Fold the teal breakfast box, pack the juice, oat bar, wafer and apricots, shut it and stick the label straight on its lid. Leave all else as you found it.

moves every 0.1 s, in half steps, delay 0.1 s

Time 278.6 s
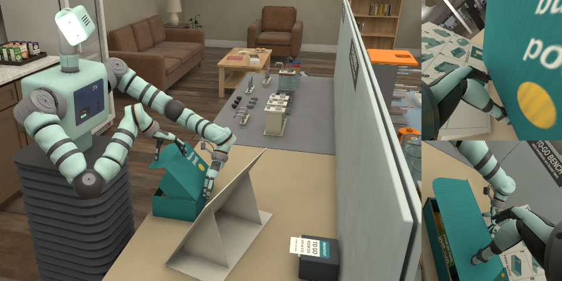C525 R460666584510599496597492525081t512490603i518589604m503589605e403659521 L494703584483598504520500598081t513510603i518414605m503411605e459650656

R504528503502486488500
R499520506503478478500
R497518508506472477500
R495518507507470479500t500502501
R497518506507468483500t500503501
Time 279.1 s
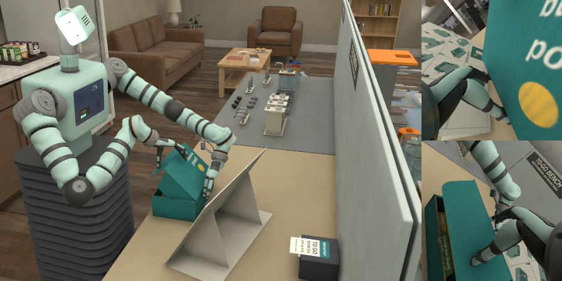C525 R461673585522598500589480540081t513487602i518589604m503589605e395663517 L494703584483598504520500598081t513510603i518414605m503411605e458650656

R497518506504466485500t499504501 Li500496499
R493524507504464486500 Li500495498
R489532508506466487500t498505501
R483538507510474487500
R479542505510484489500 Lt501500500
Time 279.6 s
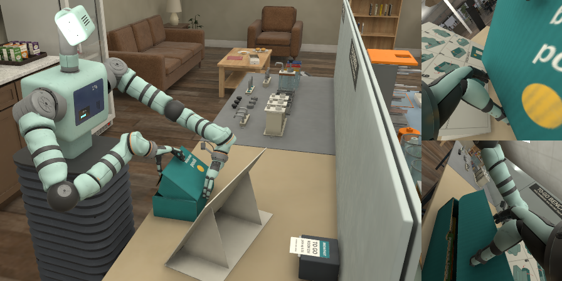C525 R460680588533593513569466564081t514487602i518589604m503589605e386662510 L494703584483598504520500598081t512511603i517411604m503411605e459650656

R477536503505496497500t498505501 Li501499500
R478522501499506506500 L498492502i501500500
R476508496491516519500t498502501i501498501 L502470500500502500500
R477496492484522524500t500499500i501495502 L507448505t501497501i500504501m500503500
R483472491489516517500t501497500 L509438530t500497501
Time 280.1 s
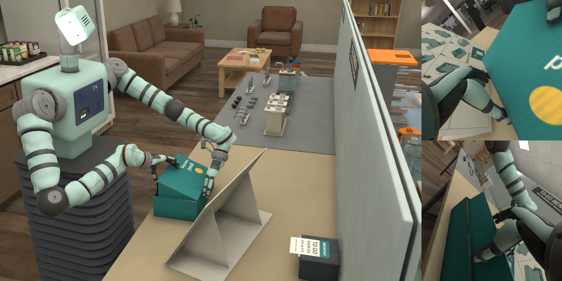C525 R454688588531594515570467563081t512493604i517592603m503589605e379667510 L495700584483598504521500598081t513510603i518410604m503411605e459649656

R490454488501506508500t501500500i500492503m500497500 L508438554t500495501i500505501
R491460470514500504500i500496501 L504444565498500502500t500496501i500505501m501500500
R485480451522500503500t500504501 L500450567495496503500t500492502i500507502m500502501
R483492441526502504500t500505501i500501500 L489460567491488505500t500497500i500503500m500505500
R483494441527502506500t500511502i500499500m500498500 L479472568485480508500t500497500i500504500
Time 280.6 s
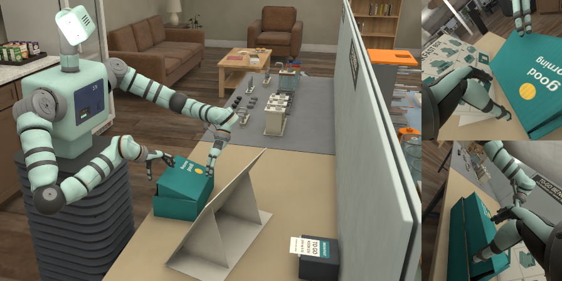C525 R450681580523596518577471557080t513492604i518583606m503587605e376662504 L497685597483598502520502598076t513504605i518417605m504413605e462646672

R483496441527502506500t500503500i500500499m500495500 L472486564480474509500
R483496441528502504500t500503500i500500499 L466496560480472511500t500498499i500503500m500505500
R483496441528502504500i500502498m500495500e449454466 L465500557480472513500i499500500m500501500
R483498443528502504500t500503499i500501498m500495500e456456471 L465502555478470513500t500496500i500504500m500502500
R486500445526502504500t500503500i500497498m500495500e463464480 L463502553478470511500t499498500i500502500m500502500
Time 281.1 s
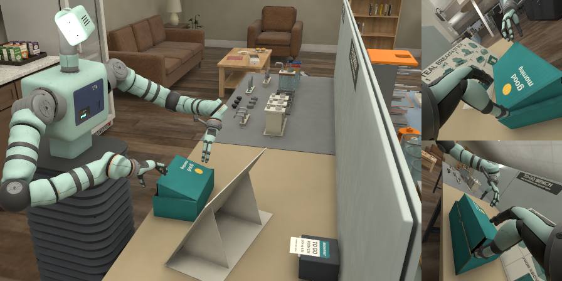C525 R446680565519589542580461546068t513499605i517579607m503582605e360650492 L490681613477595481496519598066t513500605i518422605m503420605e452654697

R488502449523502506500t500503500i500504499m500499500e465486492 L463502553478470511500t499495500i500504500m500505500
R488510460519502505500i500504499m500498500e467512507 L463502553478470511500i500503500m500505500
R491518470516502502500t500504500i500497499m500495500e471532516 L463504555478472511500t500495500i500504500m500505500e418522560
R493524479512502500500t500504500i500491499e477538521 L461506555478472511500t500499500i501500500m500502500e413520553
R494534485510500502500t500504500i500490500m500495500 L462512551478472511500t500494500i500503500m500502500e406524542
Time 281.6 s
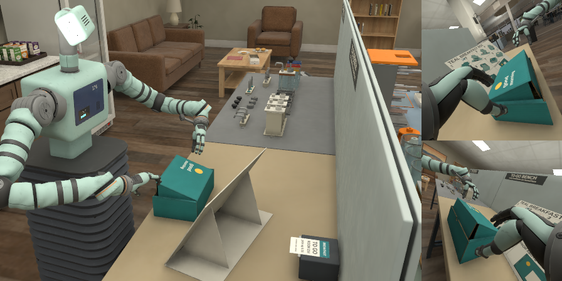C525 R442682552517579559582455536062t513503605i517580606m503576605e349648491 L480682627478587456466536587056t512494604i518427605m504425605e432661717

R497540493t500504500i500495500m500495500 L461524544480474509500t500498500i500502500m500502500e407526528
R498544500t500504500i500495500m500495500 L460538536485478508500t500496500i500505500m500505500
R500546502t500504500i500496500m500495500 L464552523489488504500t500496500i500505500m500505500
R499548504t500504500i500495500m500495500 L468562511496494501500t500496500i500505500m500505500
R499552508t500504500i500495500m500495500 L471570502t500496500i500505500m500505500
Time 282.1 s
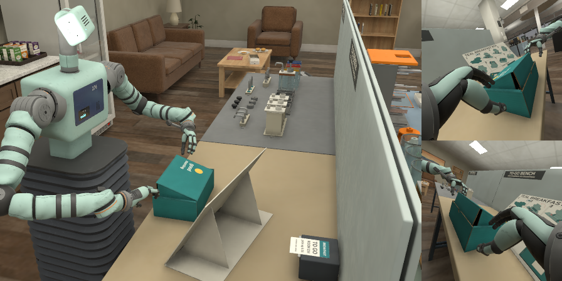C525 R442693551517576562582454534047t513509605i517569605m503568605e347658498 L470690637483577438447546571046t513490605i518431605m504430605e408668723

R500556510t500504500i500496500 L472572496t500499500i500501500m500501500
R503554517t500504500 L480562487t500494499i500505499m500502499
R503546521t500505500i500496500m500498500 L489550482t500499500i500502500m500503500
R502526512t500501500i500499500m501500500 L494528487t500496500i500503500m500502500
R499506504 L496506497500500500500t501489498i500507499m500505499
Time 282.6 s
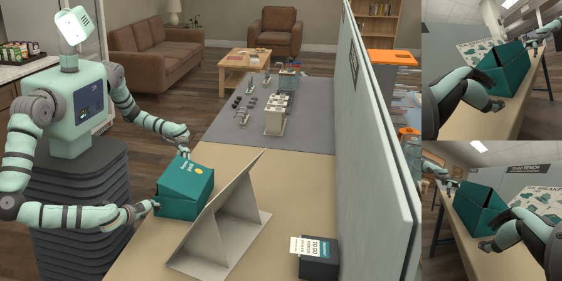C525 R443708554517576562582454534035t513515605i517563605m503563605e349668506 L465708635483576438446546571036t513484604i518437605m504435605e400676716

Rt500499500m500501500 Lt500501500i500499500m500501500
Lt500503500
hold
hold
R500496500 L500498500
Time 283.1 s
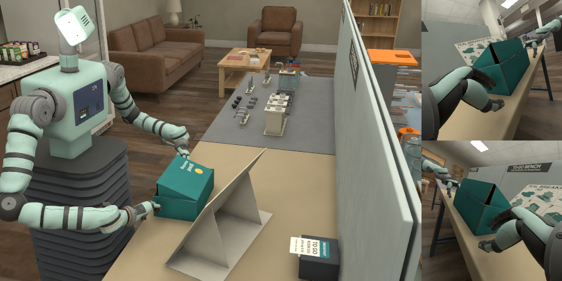C525 R443710555517577562582454534036t513515605i517563605m503564605e349668506 L464709635483576438446546571034t513484604i518437605m504437605e400676716

R500496498 L502498500
hold
hold
hold
R501498508 L498500490
R504500515 L497504479
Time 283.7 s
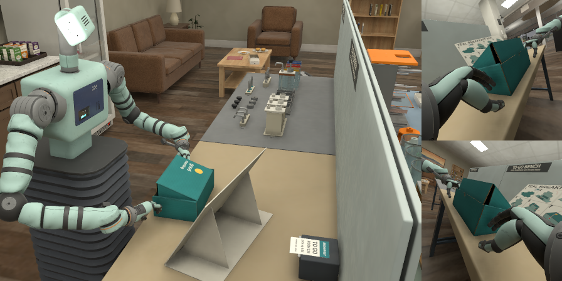C525 R443709555517577562582454534036t513515605i517563605m503564605e349668506 L465710635483576438446546571035t513484604i518437605m504437605e400676716

R506500515 L496502485
R504500515500502500500
R500500510 L498496500
hold
hold
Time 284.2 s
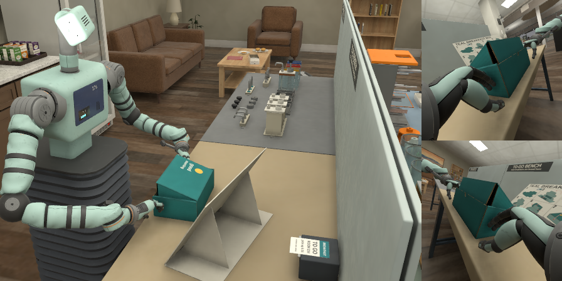C525 R444710558517577562583454533035t513515605i517562605m503564605e350669507 L464710632483576438446546571035t513484604i518437605m504437605e400677714

Ri501501500
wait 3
R497498504
Ri500502500
hold
hold
L498498500i500499500
R499498504 L496498497
R499498506i501503501 L497498495
R499498508 L497498495i501498501
L497498495i501497501
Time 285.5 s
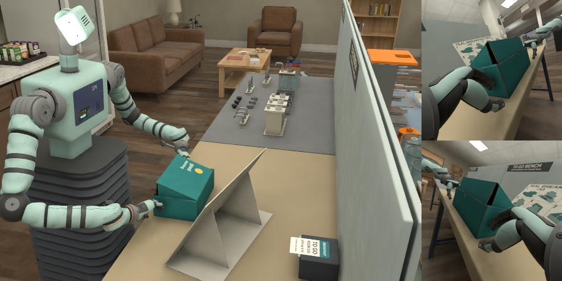C525 R444710558517577562583454533035t513515605i517562605m503564605e350670507 L464710631483576438446546571034t513484604i517438605m504437605e400677714

R499498506
Ri501505501 Li501495501
Ri501506501 Li501494501
R499496506500498502500i502507501 L499496496502502502500
R501490506501498506500 L499492494501502506500i502493501
R501484504504500511500i502509501 L499482494502500510500i502492501
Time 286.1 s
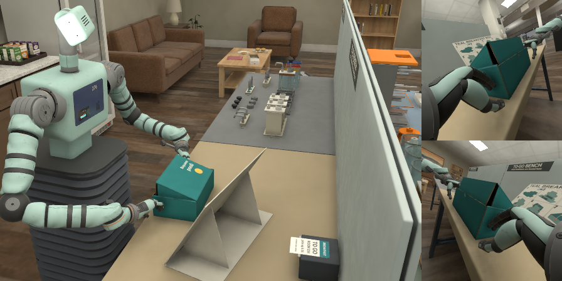C525 R444710559516577562583455533034t513515605i517559605m503564605e351669507 L465710631482577438445544571033t513484604i517441605m504437605e401677714

R504474503505500517500 L501472496505500517500i502490501
R510466504505498521500i502511501 L505468495505502521500i502489501
R512462502506498525500i502512501 L509464491504502525500i502489501
R512462502508500528500i502513501 L509464491506500527500i502488501
R514464502508500526500i502514501 L511462492508500528500i502487501
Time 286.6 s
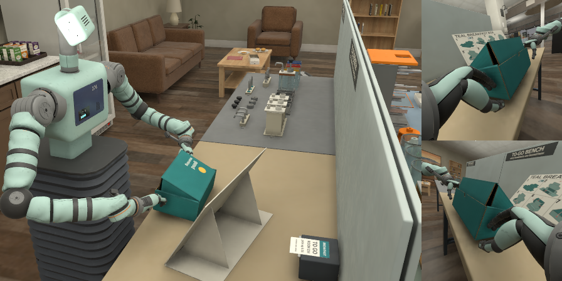C525 R446702558502575566590470531034t513515605i518559605m503564605e357661500 L466703630468575442438530573033t513484604i517441605m504437605e410672718

R514466502508500526500i502515501 L509464491506500527500i502486501
R516464502508500528500 L511464492506500527500i503485501
R518466501506498525500i502516501 L516466490506502525500i503484501
R518470501506498523500i503516501 L516470490505502523500
R516474502507500521500i503517501 L514472490505500521500i503484500
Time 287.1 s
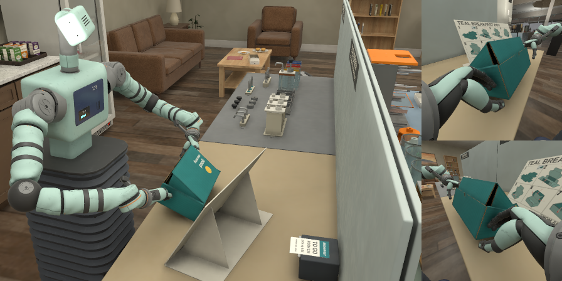C525 R450694557484569571595491530034t513515605i517560605m503564605e367652494 L470694630450569447434509574033t513484604i517440605m504437605e423663721

R514476502505500519500i503517500 L512476490505500519500i503483500
R516478502503498517500 L512480490503502517500
R514482502504498515500i503517500 L509484491501502516500i504484500
R509488505504498511500i504516500 L503486492502500512500i504484501
R503490507503500509500 L501490492501500506500
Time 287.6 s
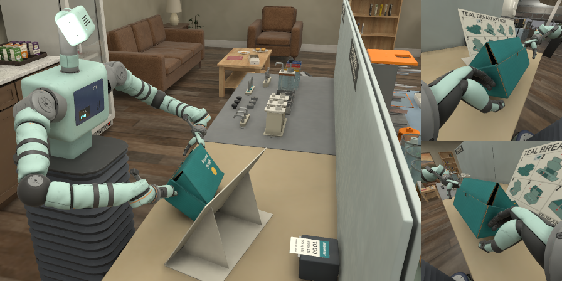C525 R454689556474562574595505530036t513515605i517563605m503564605e375647494 L474689629439562450433495574035t513484604i517437605m504437605e432658719

R499492506 L499492492499502504500
L497494493
Ri504513501
R499498508 Li504486500
hold
Ri503512501
hold
R495502509501498496500 L489500494498500498500i504487500
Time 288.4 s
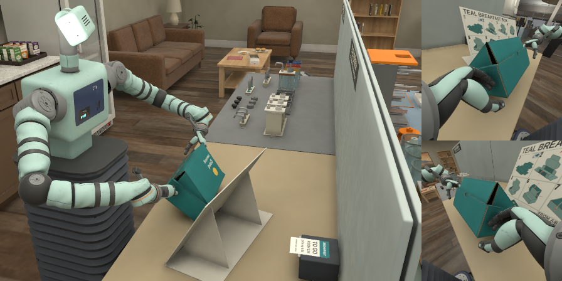C525 R455688555472561575595508529036t513515605i518564606m503564605e376646493 L475688629438561450433492574035t513484604i518436605m504437605e434657719

R491506509499498492500i503512500 L484504498497500491500
R484510510496498485500 L480510499494502485500
R478518511495498479500 L474516500493502479500
R476526512494498473500 L472524500492502474500
R474530512492498470500 L472530500491502470500i503489500
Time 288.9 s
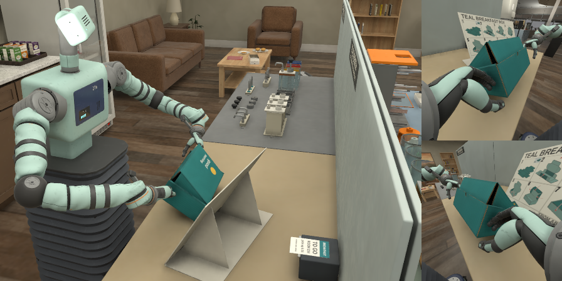C525 R452691556479565573596498529036t513515605i518564606m503564605e372649494 L472691630445565448433502574036t513484604i518435605m504437605e429660721

R476534512493498469500 L474532500491502468500
R476534512493500469500i502512500 L474532500493502469500i503490501
R478534511492500470500 L478534501492502470500i502490501
R482534509492498472500i501511500 L480534499492502472500i502490501
R486532510494498475500i501511499 L482534499492500474500i502491500
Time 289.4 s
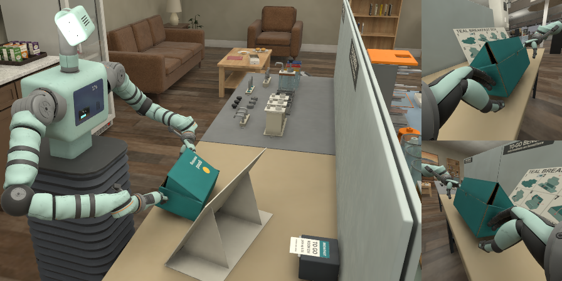C525 R447701557499574567592474531036t513515605i518564606m503564605e359658498 L467701632464574443437526573036t513484604i519435606m504437605e414669721

R489530508495500477500 L484530500494500477500i502491500
R491524507495500479500i502510500 L488526498495500481500
R495518505495498483500 L492522497496502485500i501492500
R497514506496498487500 L494514497498502488500i501493500
R497510508497500491500i502508501 L494512497498500490500i500493500
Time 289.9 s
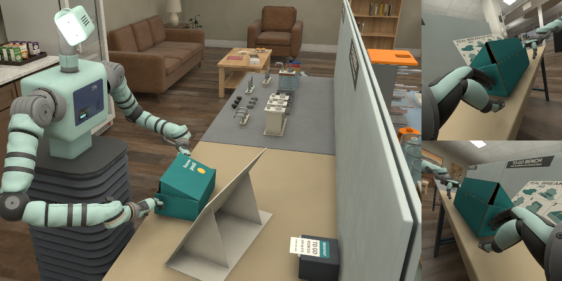C525 R444708558513576563585459532037t513515605i518565605m503564605e351668505 L465708632479576439443541571036t513484604i519435606m504437605e403675716

R497506506499500494500 L494508497499500494500
Ri502507501 Li501493500
Li501494500
hold
Ri502506500
R501488496i502507500 L503492507i501495500
